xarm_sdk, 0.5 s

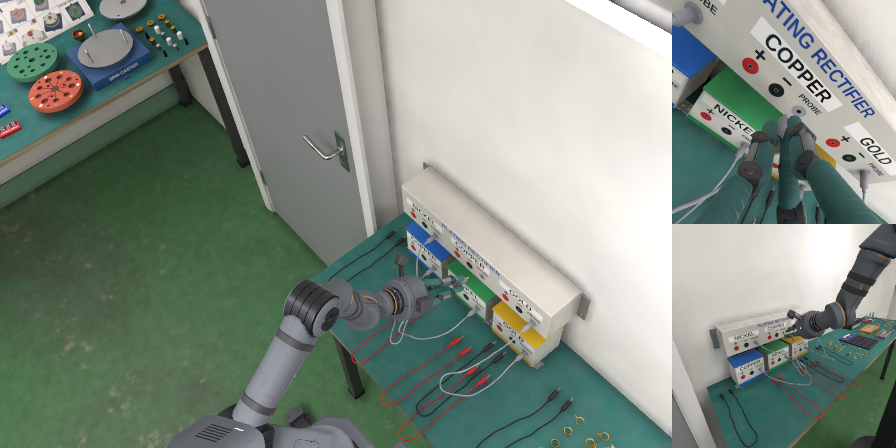R 253 -527 1016, -8 -88 -47, -4 -47 88, 14. Base. Camera -430 100 2564, 53 -27 -80, -60 -79 -14
arm.set_servo_cartesian([253.2, -526.9, 1016.0, 118.2, 0.1, -5.5])
arm.set_gripper_position(95)
base.move(0.0, 0.0, 0.0)

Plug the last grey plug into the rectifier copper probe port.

arm.set_servo_cartesian([233.0, -545.8, 1011.9, 118.2, 0.0, -6.2])
arm.set_gripper_position(0)
